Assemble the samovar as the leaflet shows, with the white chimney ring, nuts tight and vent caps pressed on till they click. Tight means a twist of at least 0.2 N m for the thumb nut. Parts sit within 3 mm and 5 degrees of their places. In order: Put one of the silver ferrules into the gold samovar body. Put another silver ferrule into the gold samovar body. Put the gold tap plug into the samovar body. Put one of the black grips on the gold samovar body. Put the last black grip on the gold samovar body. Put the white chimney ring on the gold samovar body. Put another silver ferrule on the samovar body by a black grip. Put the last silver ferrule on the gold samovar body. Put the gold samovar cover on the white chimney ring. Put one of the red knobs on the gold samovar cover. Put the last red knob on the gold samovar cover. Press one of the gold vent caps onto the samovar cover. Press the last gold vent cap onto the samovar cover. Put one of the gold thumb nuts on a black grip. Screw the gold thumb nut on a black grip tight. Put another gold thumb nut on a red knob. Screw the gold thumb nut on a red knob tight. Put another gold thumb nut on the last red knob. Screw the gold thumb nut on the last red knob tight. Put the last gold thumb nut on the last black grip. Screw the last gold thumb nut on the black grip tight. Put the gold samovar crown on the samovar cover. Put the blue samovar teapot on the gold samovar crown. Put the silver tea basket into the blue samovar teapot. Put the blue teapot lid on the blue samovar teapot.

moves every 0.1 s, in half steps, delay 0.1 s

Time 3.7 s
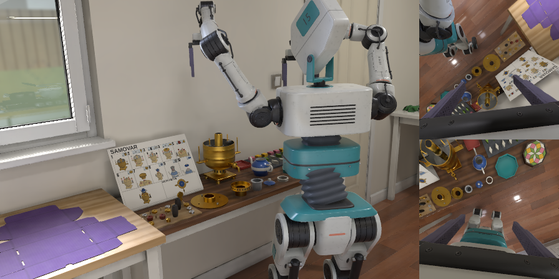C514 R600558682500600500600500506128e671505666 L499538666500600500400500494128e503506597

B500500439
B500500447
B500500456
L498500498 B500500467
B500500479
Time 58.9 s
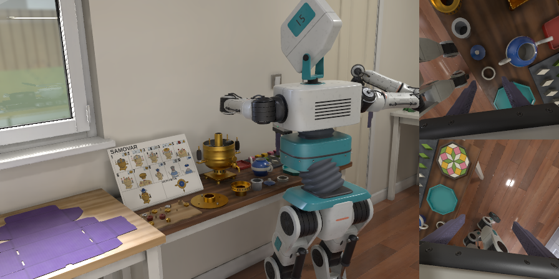C514 R675611717500600500580500439128e736577689 L587653726500600500471500596068e520575696

L500518500
hold
hold
hold
hold
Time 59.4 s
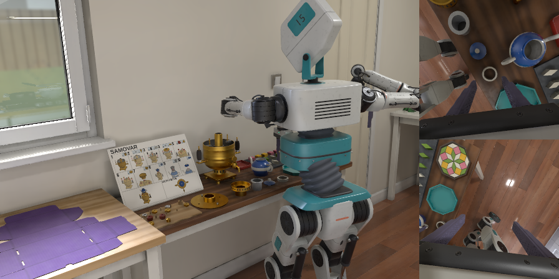C514 R675611717500600500580500439128e736577689 L588658726500600500471500596068e520578696

hold
L500498502
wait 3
L500524500
L500548500
L500560500
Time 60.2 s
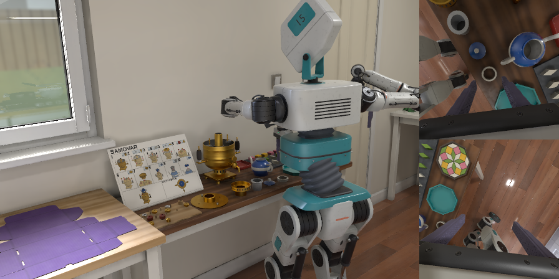C514 R675611717500600500580500439128e736577689 L588660726500600500471500596068e521579696

L500560500
L500558498
L500556500
L500550502e510522498
L502540500e510514500
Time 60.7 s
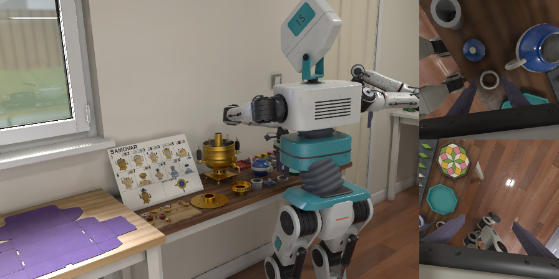C514 R675611717500600500580500439128e736577689 L588678726500600499471501596068e524589695

L500522500
hold
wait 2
L500498500500500500460
L500500500500500500460
L500500500500500500460
